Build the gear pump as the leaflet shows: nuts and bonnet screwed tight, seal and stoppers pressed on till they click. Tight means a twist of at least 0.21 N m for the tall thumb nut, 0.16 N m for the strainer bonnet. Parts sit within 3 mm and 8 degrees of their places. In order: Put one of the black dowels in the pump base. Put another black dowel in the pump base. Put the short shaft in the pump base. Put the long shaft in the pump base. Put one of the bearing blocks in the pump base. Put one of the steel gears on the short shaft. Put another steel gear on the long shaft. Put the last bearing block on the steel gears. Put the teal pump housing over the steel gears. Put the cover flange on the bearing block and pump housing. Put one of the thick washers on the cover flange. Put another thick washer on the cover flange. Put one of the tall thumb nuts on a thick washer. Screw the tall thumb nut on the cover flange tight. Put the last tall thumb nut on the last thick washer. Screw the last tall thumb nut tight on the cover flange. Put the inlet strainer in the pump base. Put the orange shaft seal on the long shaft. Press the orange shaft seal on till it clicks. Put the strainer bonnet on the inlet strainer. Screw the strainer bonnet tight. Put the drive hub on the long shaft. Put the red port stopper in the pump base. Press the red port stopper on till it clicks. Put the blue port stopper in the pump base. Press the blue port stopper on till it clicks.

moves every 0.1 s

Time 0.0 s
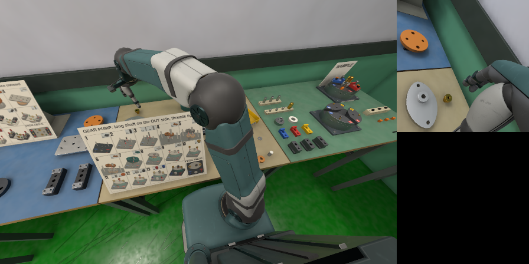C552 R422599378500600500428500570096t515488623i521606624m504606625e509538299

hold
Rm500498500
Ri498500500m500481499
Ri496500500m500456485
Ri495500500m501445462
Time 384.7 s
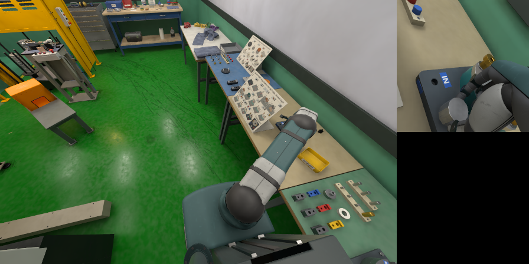C553 R666690409499600500571501571017t512524624i519568625m506544573e595594331

Rt505499500i496502500
Rt504497500i498504501
Rt503495500i498506501
Rt499496500i501504500
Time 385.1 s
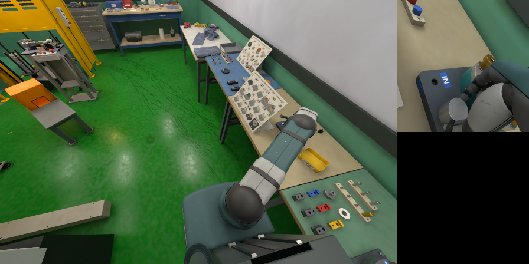C553 R666690409499600500571501571022t518521624i515572626m507544573e595594331

Rt491498500i508502500
Rt483503500i515497500
Rt481507500i518493500
Rt487509500i512492500
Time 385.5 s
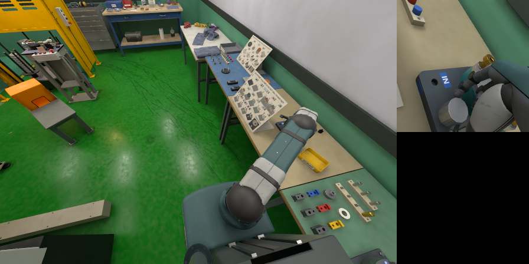C553 R666690409499600500571501571021t502521624i529571626m506544573e595594331

Rt497510500i503491499
Rt505512499i495488498
Rt509513499i493487497
Rt509507500i494491498
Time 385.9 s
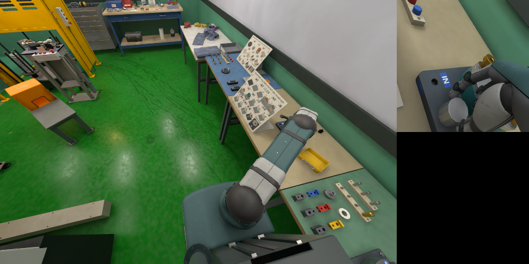C553 R666690409499600500571501571007t499531624i532563625m506544573e595594331

R500500500t510506499i494492497
Rt511506499i493493497
Rt512506498i492493497
Rt513507498i492493497
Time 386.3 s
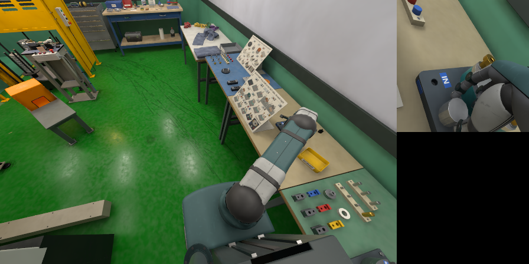C553 R666690409499600500571501571012t503527624i528565625m506544573e595594331

Rt513508498i491492497
Rt513509497i492491497
Rt511511497i493490497
Rt509512497
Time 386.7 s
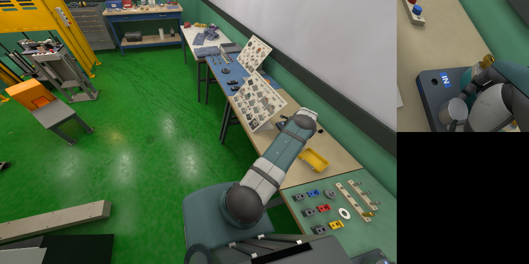C553 R666690409499600500571501571017t514524624i517568625m506544573e595594331

Rt504498500i498503500
Rt502495500i499506501
Ri499506500
Rt495497500i505503500
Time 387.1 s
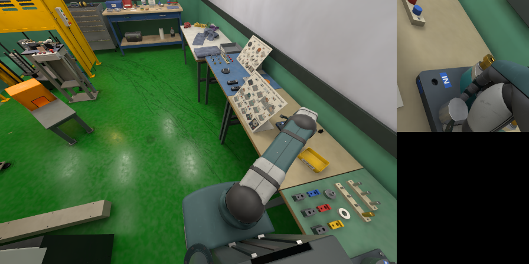C553 R666690409499600500571501571023t518520624i514573625m507544573e595594331

Rt486501500i513499500
Rt481505500i518494500
Rt483507500i515493500
Rt493509499i507491499
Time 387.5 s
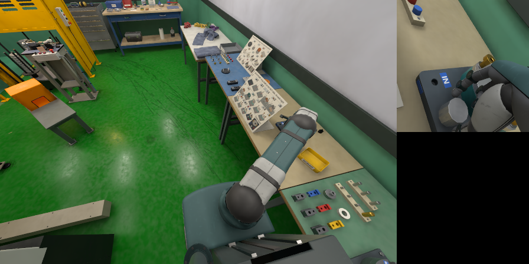C553 R666690409499600500571501571019t499523624i532569625m506544573e595594331

Rt503512499i498489498
Rt508513499i493487498
Rt510508500
Ri494492498
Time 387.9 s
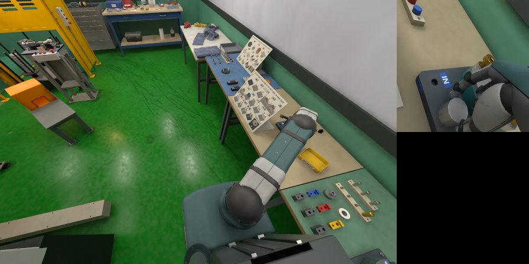C553 R666690409499600500571501571008t500530624i531563625m506544573e595594331

Rt510507499i494493497
Rt511506499i493493497
Rt513507498i492493497
Rt513508498i491493497
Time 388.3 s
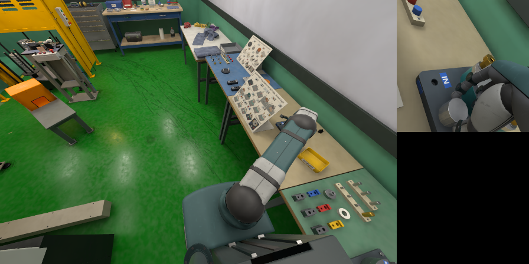C553 R666690409499600500571501571013t504526624i527566625m506544573e595594331

Rt513509497i491492497
Rt513510497i493490497
Ri496490498
Rt506499500i497502500
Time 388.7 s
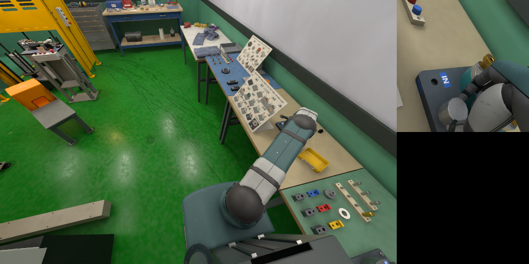C552 R666690409499600500571501571018t514523624i516569625m506544573e595594331

Rt503497500i498504500
Rt502495500i498505500
R500500500t498496500i502504500
Rt490499500i510501500
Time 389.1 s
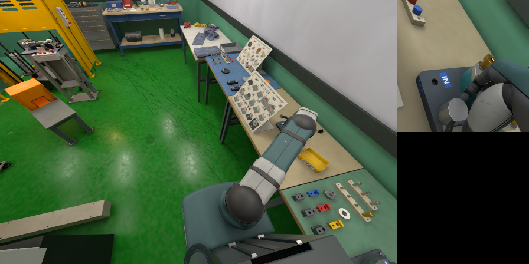C553 R666690409499600500571501571024t517519624i514574625m507544573e595594331

Rt483504500i517496500
Rt481508500i517493500
Rt489509500i510492500
Rt499510500i501490499
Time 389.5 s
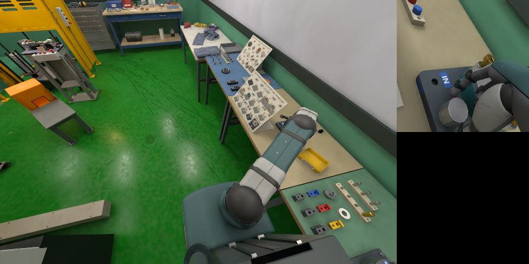C553 R666690409499600500571501571016t497525624i534568625m506544573e595594331

Rt507512499i495488498
Rt509512499i493488497
Rt509507500i494492498
Rt509506499
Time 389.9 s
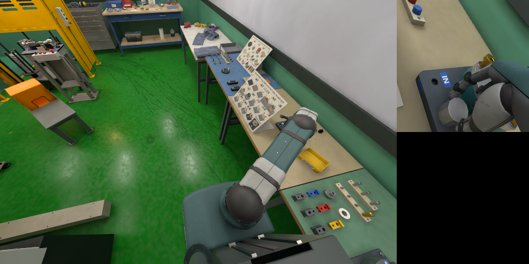C553 R666690409499600500571501571007t500531624i531563625m506544573e595594331

Rt510505498i493493497
Rt512506498i492493497
Rt513507498i491493497
Rt513508498i491493497
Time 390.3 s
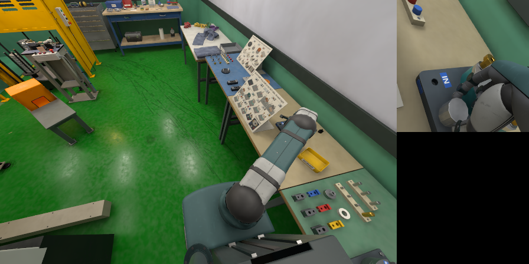C553 R666690409499600500571501571014t506526624i525566625m506544573e595594331

Rt512510497i492491497
Rt511511497
Rt509512497i498490498
Rt504498499i498503500
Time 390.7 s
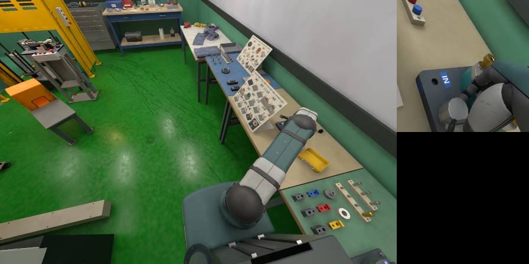C553 R666690409499600500571501571017t516523624i515568625m506544573e595594331

Rt502495499i498506500
Rt499495500i499506500
Rt492497500i506503500
Rt485501500i514498500
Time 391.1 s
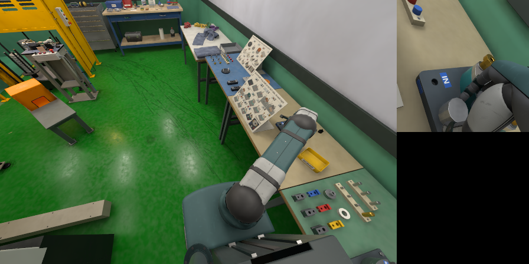C553 R666690409499600500571501571025t515519624i516574625m507544573e595594331

Rt481506500i518494500
Rt486509500i514492500
Rt495510500i505491499
Rt504512500i497489498
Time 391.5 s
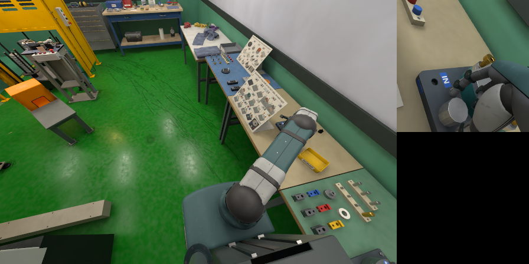C553 R666690409499600500571501571013t497526624i534566625m506544573e595594331

Rt508513499i493487497
Rt509507500i494491498
Rt509506500
Rt510505499i493493498
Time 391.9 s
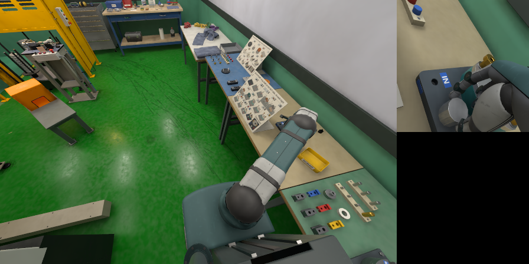C553 R666690409499600500571501571008t500530624i531563625m506544573e595594331

Rt511506498i492493497
Rt512506498i491493497
Rt513508498i492493497
Rt513509497i493492497
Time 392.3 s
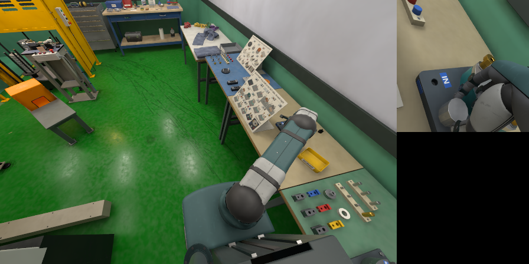C553 R666690409499600500571501571015t507525624i522567625m506544573e595594331

Rt512510497i494491497
Rt510511497i496490498
Rt505498500i497502501
Rt503496500i498505501
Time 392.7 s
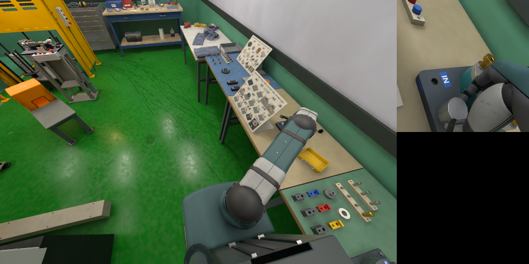C552 R666690409499600500571501571018t517523624i515569625m507544573e595594332

R500500500t501495500i499506500
Rt495496500i503504500
Rt487499500i511500500
Rt481504500i517495500
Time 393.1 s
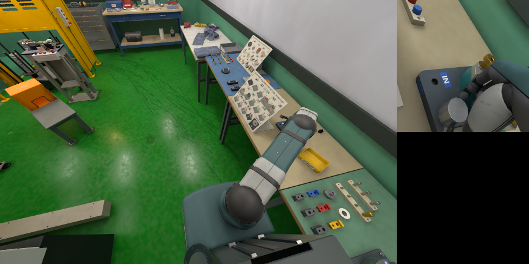C552 R666690409499600500571501571025t512519624i519574626m506544573e595594331

Rt483508500i517492500
Rt491509500i508492499
Rt501511499i499490498
Rt508513499i494488497
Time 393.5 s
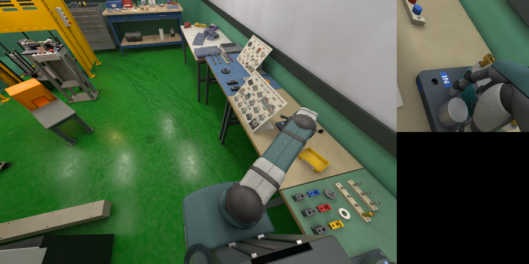C553 R666690409499600500571501571011t497528624i533565625m506544573e595594331

Rt511509500i494490498
hold
Rt510506500i494492498
Rt511506499i493492497
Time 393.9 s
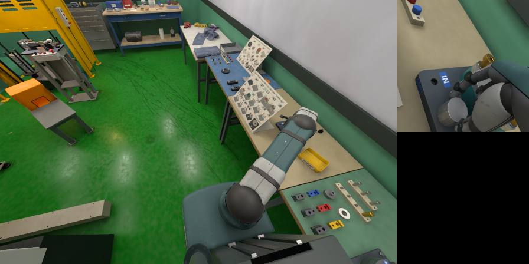C552 R667690409499600500571501571009t501530624i531564625m506544573e595594331

Rt512506498i491493497
Rt513507498i491492497
Rt513508497i491491497
Rt513510497i493490497
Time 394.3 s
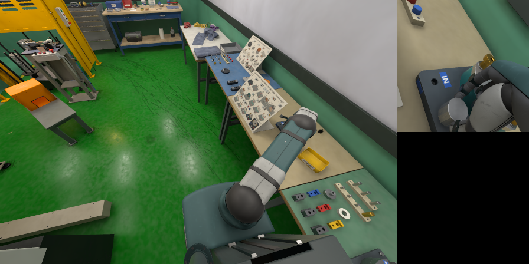C553 R666690409499600500571501571016t509525624i521568625m506544573e595594331

Rt511511497i495490497
Rt506499500i497501500
Rt503497499i498504500
Rt502495499i499506500
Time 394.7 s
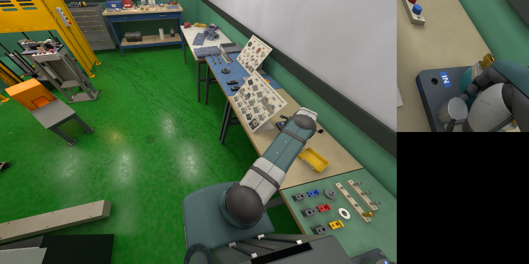C552 R666690409499600500571501571020t517522624i515571625m507544573e595594332

Rt499496500i501504500
R500500500t491498500i508502500
Rt483503500i515497500
Rt481507500i518493500
